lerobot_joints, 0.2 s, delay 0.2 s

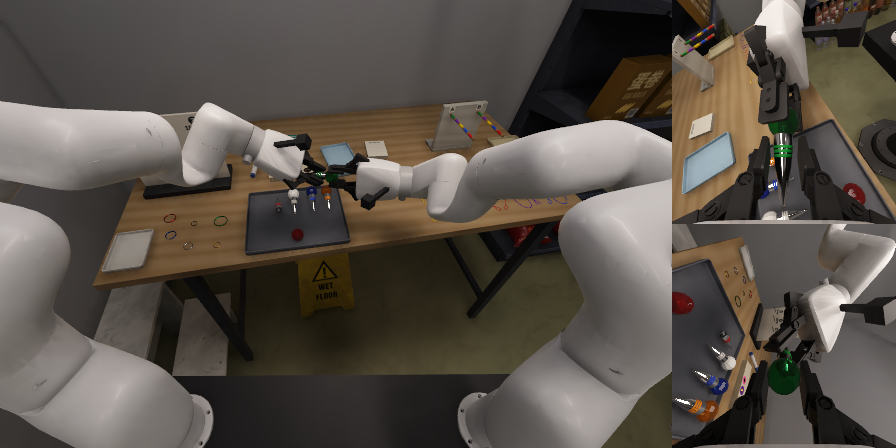R joints 31 11 -19 124 106 76 141, 546 -11 179, 17 99 -4, 11 2 99, 33. L joints 18 5 -5 113 63 60 -129, 554 52 184, 7 -81 -58, -93 16 -33, 30. Camera -24 0 644, 66 0 -75, -1 -100 0
{"right_j1.pos": 30.5, "right_j2.pos": 10.7, "right_j3.pos": -19.1, "right_j4.pos": 124.2, "right_j5.pos": 106.1, "right_j6.pos": 75.9, "right_j7.pos": 140.6, "right_grip.pos": 37, "left_j1.pos": 17.7, "left_j2.pos": 4.7, "left_j3.pos": -4.5, "left_j4.pos": 113.2, "left_j5.pos": 63.1, "left_j6.pos": 60.3, "left_j7.pos": -128.7, "left_grip.pos": 34}

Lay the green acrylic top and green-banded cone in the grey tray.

{"right_j1.pos": 30.5, "right_j2.pos": 10.7, "right_j3.pos": -19.1, "right_j4.pos": 124.3, "right_j5.pos": 106.2, "right_j6.pos": 75.8, "right_j7.pos": 140.6, "right_grip.pos": 0, "left_j1.pos": 25.0, "left_j2.pos": -1.8, "left_j3.pos": 3.1, "left_j4.pos": 114.6, "left_j5.pos": 11.7, "left_j6.pos": 41.3, "left_j7.pos": -81.5, "left_grip.pos": 34}
